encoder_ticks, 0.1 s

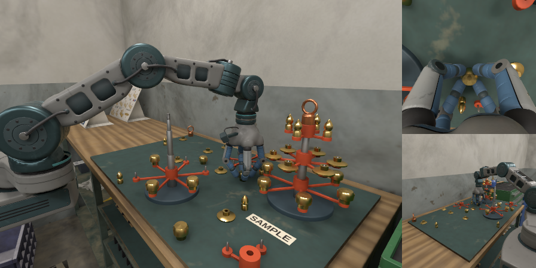R joints 77 -57 54 54 0 72 -69, 585 -333 40, 0 0 -100, 65 76 0, 25, tips 0 -21 157, 22 0 157, 0 23 157, -22 0 157. Torso joints 581. Base. Camera 87 -739 339, 61 75 -26, 78 -63 -1
2920,1397,2661,2668,2047,2864,1266,25,0,-21,157,22,0,157,0,23,157,-22,0,157,581,0,0,2048

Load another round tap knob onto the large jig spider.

2920,1397,2660,2667,2047,2865,1266,10,0,-7,150,0,0,146,0,3,147,0,0,146,581,0,0,2048
